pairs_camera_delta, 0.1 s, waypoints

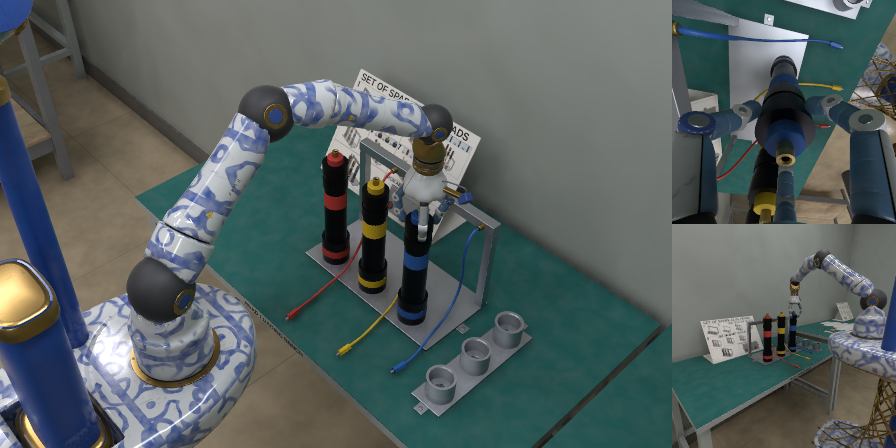R 175 -2 1646, -2 73 68, -92 26 -30, 56, tips 0 -34 146, 33 14 146, -33 22 147. Base. Camera 2132, 0 -73 -68

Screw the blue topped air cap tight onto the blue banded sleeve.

position x=+0 y=-6 z=-6 rotation rx=+0.0 ry=+0.3 rz=+0.2 grip=+2 thumb thumb_x=+0 thumb_y=-2 thumb_z=+0 index index_x=+0 index_y=+2 index_z=+0 middle middle_x=-2 middle_y=+1 middle_z=+0 | base forward=+0 left=+0 turn_left=+0.0
